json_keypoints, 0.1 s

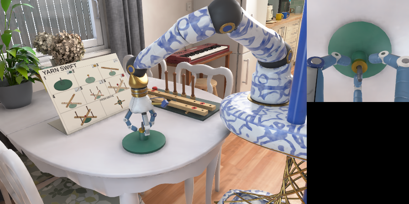R 409 351 49, -1 -2 -100, 7 100 -2, 44, tips 0 -25 133, 29 16 135, -28 16 135. Base. Camera -166 961 499, 60 -71 -37, -78 -63 -6
{"arm": {"points": [409.4, 353.3, 169.1, 406.3, 318.7, 49.8, 411.1, 382.9, 48.4], "thumb": [0.0, -25.0, 133.0], "index": [28.8, 16.2, 134.7], "middle": [-28.3, 16.1, 134.7]}, "base": [0.0, 0.0, 0.000]}

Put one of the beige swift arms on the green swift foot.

{"arm": {"points": [409.3, 352.9, 169.9, 406.0, 315.3, 50.7, 411.2, 385.5, 49.2], "thumb": [0.0, -24.9, 133.3], "index": [34.2, 19.4, 137.3], "middle": [-33.8, 19.4, 137.3]}}
